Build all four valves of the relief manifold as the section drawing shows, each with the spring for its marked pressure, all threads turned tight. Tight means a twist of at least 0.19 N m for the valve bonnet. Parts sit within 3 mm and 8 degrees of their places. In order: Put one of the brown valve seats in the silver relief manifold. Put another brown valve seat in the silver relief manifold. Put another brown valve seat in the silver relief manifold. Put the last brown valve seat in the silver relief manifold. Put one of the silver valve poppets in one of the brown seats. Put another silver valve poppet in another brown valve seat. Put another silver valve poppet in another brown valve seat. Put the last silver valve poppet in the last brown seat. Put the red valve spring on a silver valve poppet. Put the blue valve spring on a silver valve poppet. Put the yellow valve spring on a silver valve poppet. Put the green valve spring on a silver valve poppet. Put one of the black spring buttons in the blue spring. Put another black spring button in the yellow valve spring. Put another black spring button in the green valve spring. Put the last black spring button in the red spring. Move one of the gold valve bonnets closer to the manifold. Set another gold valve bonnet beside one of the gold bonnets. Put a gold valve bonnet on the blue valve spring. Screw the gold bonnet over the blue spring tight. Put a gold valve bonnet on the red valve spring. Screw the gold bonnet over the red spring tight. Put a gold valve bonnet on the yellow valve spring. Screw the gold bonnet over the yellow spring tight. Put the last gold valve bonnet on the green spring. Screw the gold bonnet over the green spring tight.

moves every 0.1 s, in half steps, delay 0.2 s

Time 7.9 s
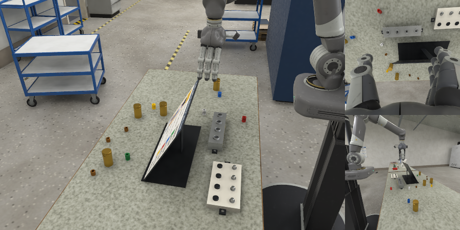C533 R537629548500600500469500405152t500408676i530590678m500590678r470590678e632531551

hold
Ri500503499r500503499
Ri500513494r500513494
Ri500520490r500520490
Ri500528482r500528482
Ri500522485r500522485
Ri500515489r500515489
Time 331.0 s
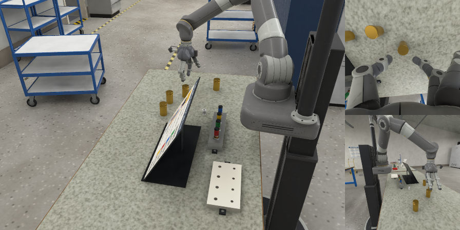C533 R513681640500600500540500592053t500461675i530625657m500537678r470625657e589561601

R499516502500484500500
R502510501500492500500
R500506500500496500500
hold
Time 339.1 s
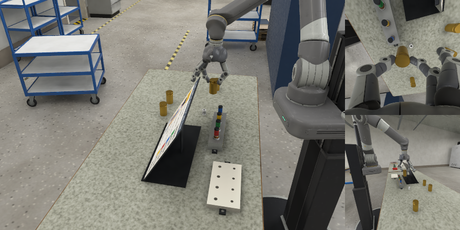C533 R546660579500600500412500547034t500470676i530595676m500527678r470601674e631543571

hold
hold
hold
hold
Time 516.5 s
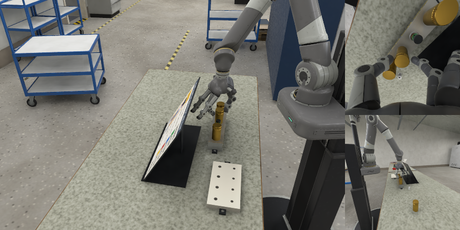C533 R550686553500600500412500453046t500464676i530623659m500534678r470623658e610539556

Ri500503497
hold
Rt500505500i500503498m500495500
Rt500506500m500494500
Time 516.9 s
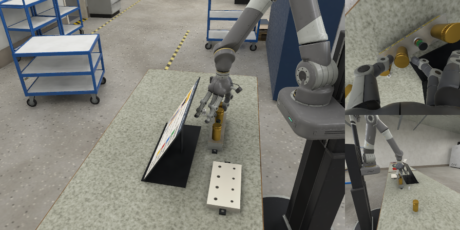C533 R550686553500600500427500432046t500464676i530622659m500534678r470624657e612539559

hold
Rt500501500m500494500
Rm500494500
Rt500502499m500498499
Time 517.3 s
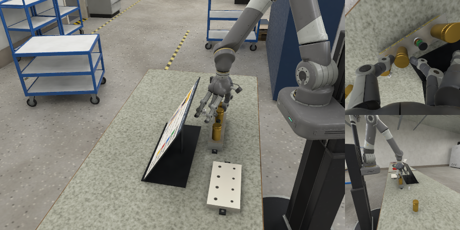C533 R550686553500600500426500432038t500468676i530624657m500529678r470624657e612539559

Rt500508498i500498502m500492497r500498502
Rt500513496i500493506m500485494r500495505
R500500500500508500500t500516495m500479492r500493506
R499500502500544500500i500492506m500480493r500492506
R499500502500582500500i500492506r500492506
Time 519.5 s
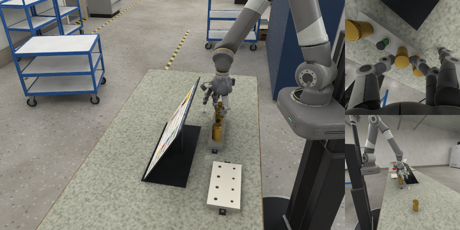C533 R550686554500600500467500594034t500469676i530598675m500526678r470598675e605536544

R503500499500454500500t500497500m500503500
R500500500500416500500t500496500m500503500
R500500500500402500500
R498500499500400500500t500498500i500508496m500503500r500507496
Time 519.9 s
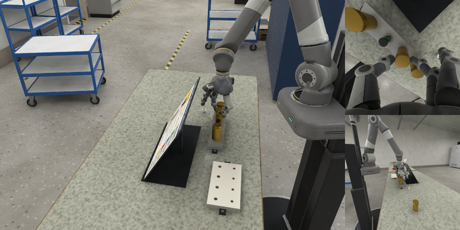C533 R550686554500600500444500583040t500467676i530598675m500530678r470599675e606536545

R499500497500400500500i500515491r500514492e511508529
R498500499500400500500i500519487m500502500r500519488
R500500500500400500500i500515489r500516488
R501500498500402500500i500511491r500510492
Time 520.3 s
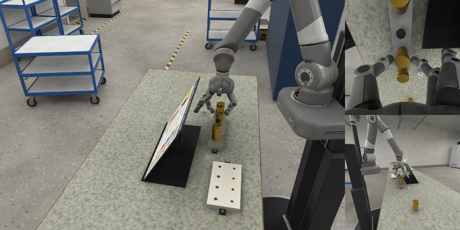C533 R550686554500600500402500520045t500465676i530608670m500533678r470608670e608537550

R501500498501402498500i500508493r500509492
R500500500501408498500i500506495r500508493e512512535
R500500500500444500500r500508493
R500500500500482500500r500505496
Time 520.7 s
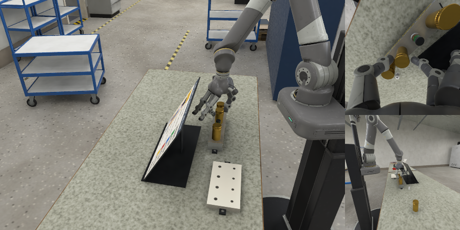C533 R550686553500600500411500454045t500465676i530621660m500533678r470618663e610538556

Rr500505496
hold
Rt500504500m500496500r500501499
Rt500505500m500495500
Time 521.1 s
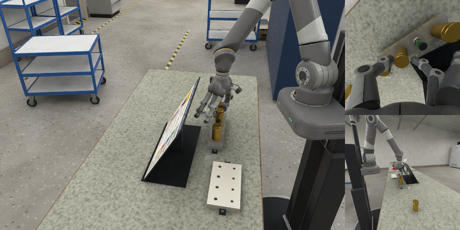C533 R550686553500600500426500433045t500465676i530625657m500533678r470624657e611540559

Rm500495500
Rt500500501m500495500
Rt500499500m500495500
R500500500m500495500
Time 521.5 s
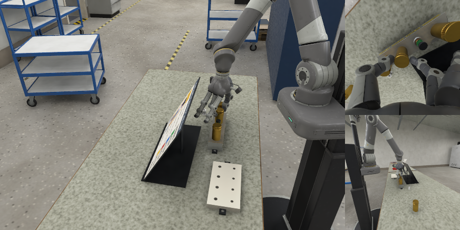C533 R550686553500600501425500433038t500467676i530625657m500529678r470623658e611540559

Rt500505499i500499501m500495499r500501499
Rt500511497i500494505m500489496r500498502
Rt500516496i500493506m500481493r500494505
Ri500493506m500480493r500491507
R500500500500506500500t500515496i500492506m500479493r500491507
R500500500500544500500i500492506r500492506
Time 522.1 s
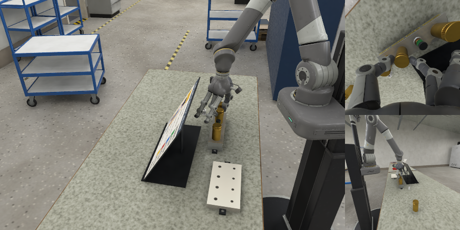C533 R550686553500600500425500433034t500469676i530620661m500526678r470621660e611540559

R499500502500582500500i500492506r500492505
R499500502500598500500i500492505r500492505
R499498502500600500500i500492505m500479492r500493504
R501500503500600500500r500493504
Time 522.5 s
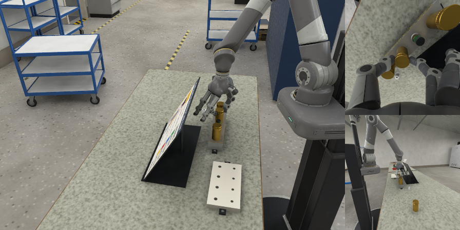C533 R550686554500600500408500461033t500470676i530612667m500526678r470611668e610539556

R501500503500600500500i500493504r500493504
R502500501500602500500e493494480
R502500501500600500500r500496502
R503500502500600500500
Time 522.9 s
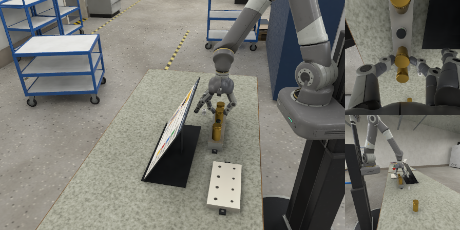C533 R550686554500600500407500537033t500470676i530604672m500526678r470602673e607537549

R503500502500594500500i500498501r500498501
R502500501500556500500
R502498501500518500500i500498501r500498501
hold
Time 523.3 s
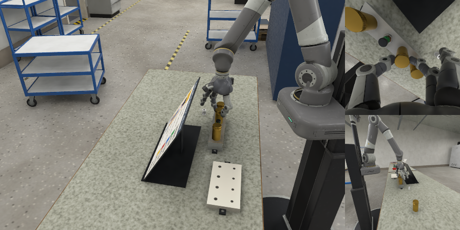C533 R550686554500600500459500591033t500470676i530600674m500526678r470598675e605536545

R503500499
Rt500510497m500484495
Rt500503499m500494498
R503500499500498500500t500499500i500501500m500501500r500501500
Rt500498500m500502500
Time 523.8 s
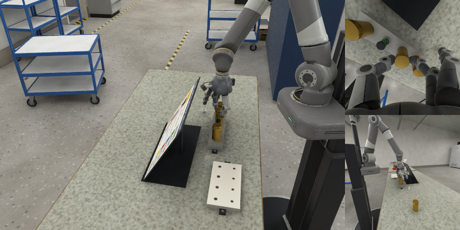C533 R550686554500600500467500594033t500470676i530598675m500526678r470597676e605536544

R502500501500490500500t500497500m500503500
R500500500500454500500t500496500i500499500m500503500
R500500500500418500500t500495500i500510493m500505500r500512493e508504521
R500500500500404500500t500497500i500513492r500518488
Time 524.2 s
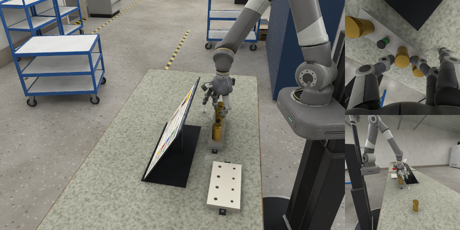C533 R550686554500600500459500591039t500467676i530599675m500529678r470598676e605536544

R498500499500402500500t500499500i500516490
R498500499500400500500i500516489r500513491
R498500499500400500500i500512490r500511491e511508529
R501500498500402500500i500509492r500509493
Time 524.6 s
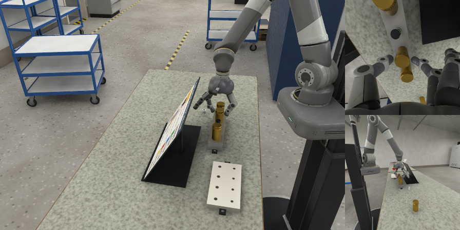C533 R550686554500600500408500540047t500464676i530613667m500534678r470614665e607537549

R501500498500402500500i500504496
R501500498500402500500r500505496e512510530
R500500500501410498500
R502500501501446498500r500501499
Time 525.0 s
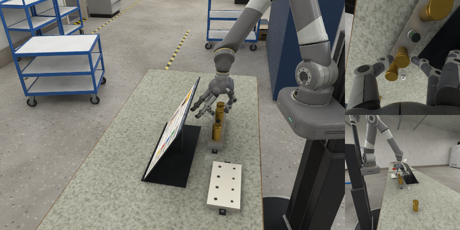C533 R550686554500600500407500464047t500464676i530619662m500534678r470623659e610538554

R500500500500482500500r500501499
Rr500502498
hold
Rt500504500m500495500r500502498
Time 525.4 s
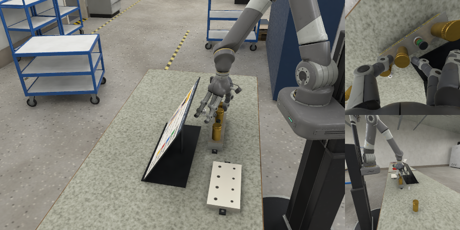C533 R550686554500600500425500434047t500464676i530620661m500534678r470623659e611539558

Rt500505500
Rt500505500m500495500
Rt500505500m500494500r500502498
Rt500505500m500495500
Rt500501500m500499500
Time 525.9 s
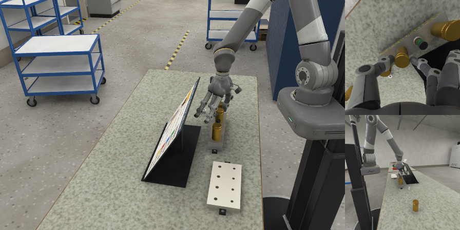C533 R550686554500600500424500435039t500467676i530620661m500529678r470622659e611539558

Rt500505498i500504497m500492497r500501499
Rt500510496i500500499m500484494r500498502
R498500499500508500500t500514495i500495504m500479492r500494505
R498498499500542500500i500492506r500492506
R500498500500580500500t500514496i500492506m500480493r500491506
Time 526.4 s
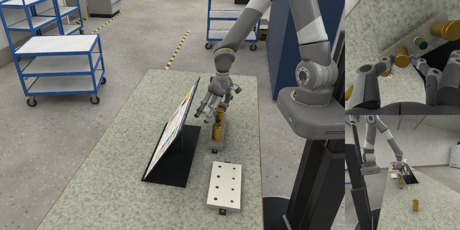C533 R550686554500600500424500435035t500469676i530621660m500527678r470621660e611539558

R500498500500598500500i500492506r500494504e492492474
R500498500500600500500i500492505r500498501
R499498502500600500500i500492505r500502499
R499498502500600500500i500493504r500503498
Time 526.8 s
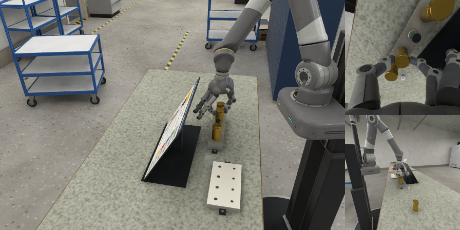C533 R550686554500600500402500481033t500470675i530612667m500526678r470607671e609538554

R502498501502600501500i500492504
R502498501502600501500e494494478
R502498501500598500500i500494503
R502498501500592500500i500494503
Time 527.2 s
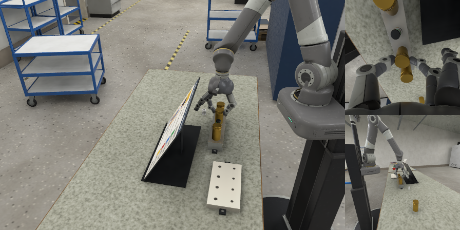C533 R550686554500600500412500547033t500470675i530604672m500526678r470606672e607537548

R502498501500556500500
R502498501500518500500
hold
hold
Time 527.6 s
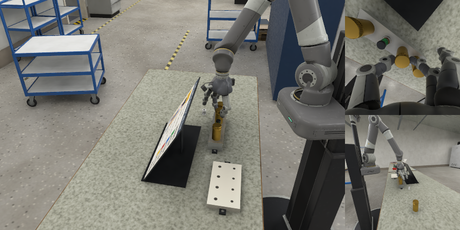C533 R550687554500600500465500594033t500470675i530596676m500527678r470605672e605536544

Rt500510497m500485495r500502498
Rt500503499m500495499r500501499
R502498501500498500500t500499500m500501500r500501500
R502498501500490500500t500498500m500502500
R500498500500456500500t500497500m500503500
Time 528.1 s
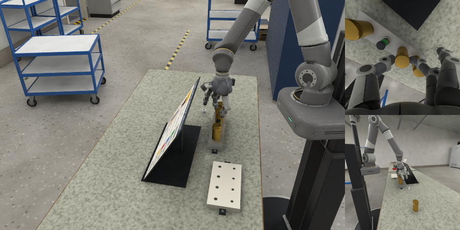C533 R550687554500600500466500594034t500470676i530595676m500527678r470602674e605536544

R500500500500420500500t500496500m500503500
R498500499500404500500i500502499m500504500
R499500497500402500500t500498500i500510495r500507496e512506528
R499500497500402500500i500517491r500513491
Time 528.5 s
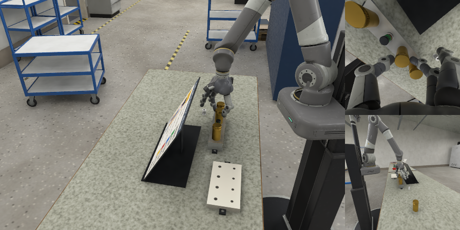C533 R550686554500600500437500578040t500466676i530595676m500530678r470605672e606536546

R500500500500402500500i500520488
R500500500500404500500i500518487r500510493
R501500498500404500500i500511491r500507494
R501500498500402500500i500509493
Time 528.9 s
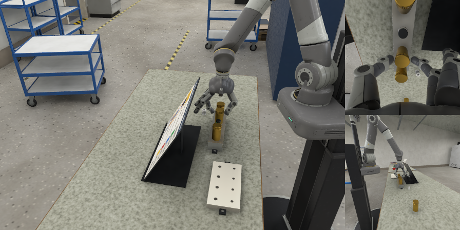C533 R550686554500600500401500513045t500465676i530610669m500533678r470615665e608537551

R500500500501410498500r500505496e510512534
R500500500501446498500i500504497r500505496
R500500500500482500500r500505496
Rr500503497
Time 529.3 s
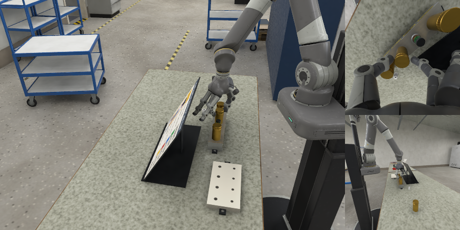C533 R550686553500600500418500443045t500465676i530623658m500533678r470619662e611539558

hold
R499500502t500504500m500496500
Rt500505500m500495500
hold
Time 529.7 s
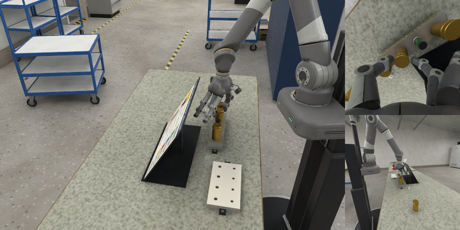C533 R550686553500600500423500436045t500465676i530625657m500533678r470624658e611539559

Rt500505500m500495500
Rt500499500m500495500
Rm500499500
Rt500505499i500499501m500493498r500498502
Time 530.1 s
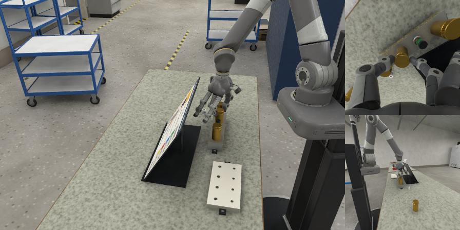C533 R550686554500600500423500437036t500468676i530625657m500528678r470624657e611540559

Rt500512497i500495504m500486495r500493506
R500500500500508500500t500516496i500491508m500480493
R500500500500542500500r500492506
R500500500500580500500t500515496i500492506m500480493r500492506
R500500500500596500500t500514496i500492506r500492506
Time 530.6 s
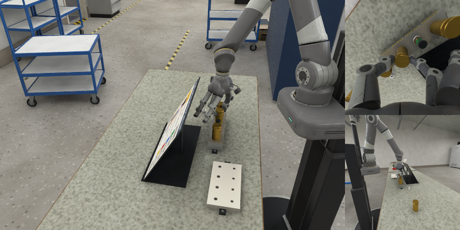C533 R550686554500600500418500442033t500470676i530619662m500526678r470619662e611539558

R500500500500598500500i500492506r500492505
R500500500500598500500i500492505r500492505
R500500500500598500500i500495503r500492505
R500500500500598500500i500498501r500492505e494496483
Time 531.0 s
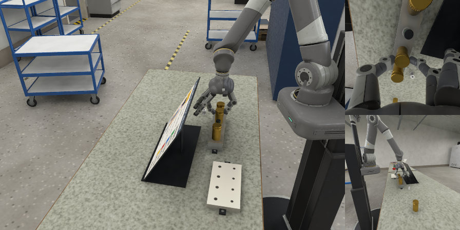C533 R550686554500600500401500512033t500470676i530610669m500526678r470609669e608538552

R502500501500598500500i500496502r500492505
R502500501500598500500
R502500501500590500500
R502500501500556500500i500496502r500499500
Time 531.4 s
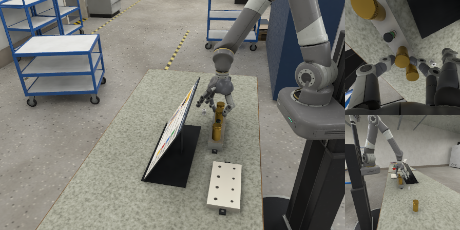C533 R550686554500600500437500577033t500470676i530605672m500526678r470600674e606536547

hold
Ri500496502
Ri500496502r500498501
Rt500510497i500498501m500484495r500498501
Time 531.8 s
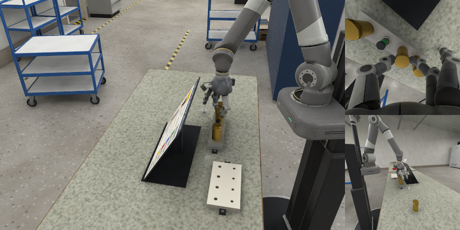C533 R550687554500600500466500594033t500470676i530600674m500526678r470598675e605536544

Rt500504499i500501500m500495499r500499500
Rt500499500i500502499m500501500r500501499
R502500501500498500500t500498500i500502499m500502500
R500500500500490500500t500497500m500503500
R500500500500458500500t500496500m500504500
R498500499500422500500t500496500i500512493m500505500r500512493
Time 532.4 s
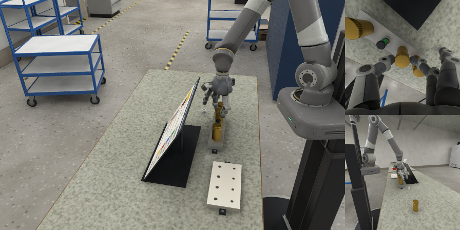C533 R550686554500600500464500593037t500468676i530600674m500529678r470597675e605536544

R498500499500406500500i500515490r500517490e511504525
R500500500500404500500t500499500i500519487m500502500r500516490
R500500500500404500500r500514491
R498500499500404500500i500510492r500511492
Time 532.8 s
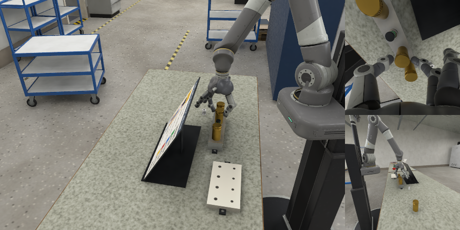C533 R550686554500600500418500558046t500464676i530611668m500533678r470610668e606537547

R499500497500406500500r500509493
R501500498500406500500i500504496e513508533
R502500501500404500500r500503497
R500500500500412500500
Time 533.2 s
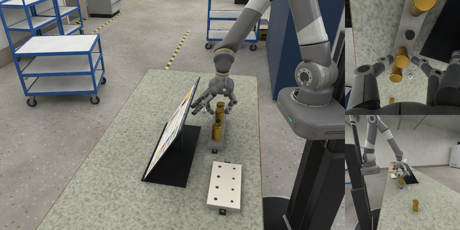C533 R550686554500600500400500496046t500464676i530622659m500533678r470622659e608538552

R500500500500446500500
Rr500503497
hold
hold
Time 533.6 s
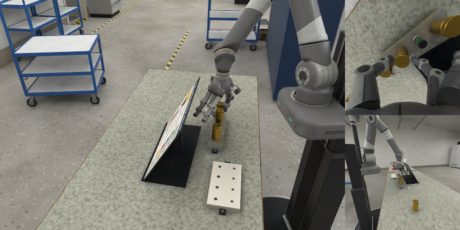C533 R550686554500600500420500440046t500464676i530624657m500533678r470622659e611539558

Rt500505500m500495500r500503497
hold
Rt500505500m500495500
Rt500505500m500495500r500503497
Rt500501500m500495500
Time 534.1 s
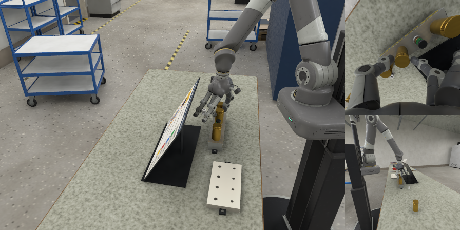C533 R550686554500600500420500440040t500467676i530625657m500530678r470622660e611539558

Rt500503499m500497499
Rt500508498i500496504m500490497r500501499
Rt500513496i500493506m500482494r500497502
R498500499500522500500t500515495i500493506m500480493r500494505
R498500499500562500500i500492506m500479493r500493505
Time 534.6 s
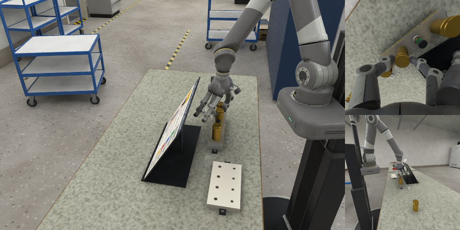C533 R550687554500600500420500440035t500469676i530623658m500527678r470620661e611539558

R498498499500588500500t500515496i500492506r500495504
R498498499500596500500i500492506r500496503
R500500500500598500500i500492505r500494504
R500498500500596500500i500492505r500497502e493496480
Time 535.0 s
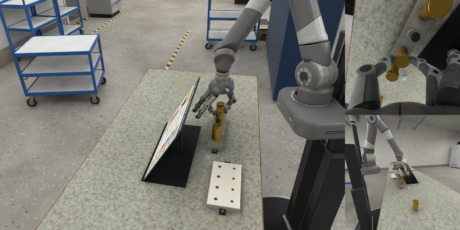C533 R550687554500600500401500485033t500470676i530614666m500526678r470612668e609538554

R500498500500596500500i500492505
R500500500500596500500i500492505r500499501
R500500500500596500500i500492504r500498501
R502498501500596500500
